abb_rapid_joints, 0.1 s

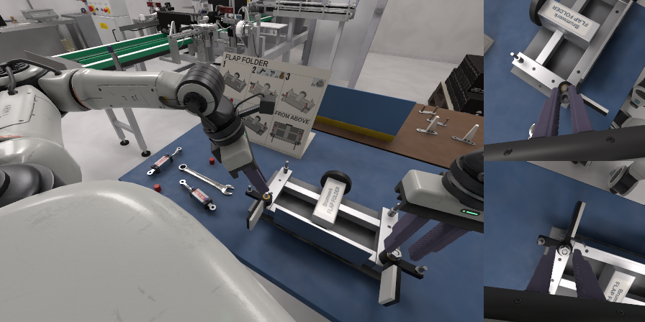R joints 87 14 -80 88 -93 99 -132, 461 -21 107, 0 0 -100, -43 91 0, 30. L joints 93 86 -87 139 -94 70 20, 376 261 119, 35 -24 -91, -56 -83 0, 16. Torso joints 354. Base. Camera 127 61 480, 50 54 -67, 73 -68 0
T_ROB_R: MoveAbsJ [87.3,14.2,-79.8,87.6,-93.2,99.4,-132.2], vmax, fine, tool0;
T_ROB_R: g_MoveTo 30.1;
T_ROB_L: MoveAbsJ [93.2,86.1,-87.2,139.1,-93.6,70.2,19.9], vmax, fine, tool0;
T_ROB_L: g_MoveTo 16.0;
Set_torso [354.1];
Set_base [0.0,0.0,0.0];

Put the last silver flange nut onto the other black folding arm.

T_ROB_R: MoveAbsJ [87.3,14.2,-79.7,87.7,-93.2,99.4,-132.0], vmax, fine, tool0;
T_ROB_L: MoveAbsJ [92.6,83.4,-87.4,137.8,-94.9,70.0,21.5], vmax, fine, tool0;
T_ROB_L: g_MoveTo 0.0;
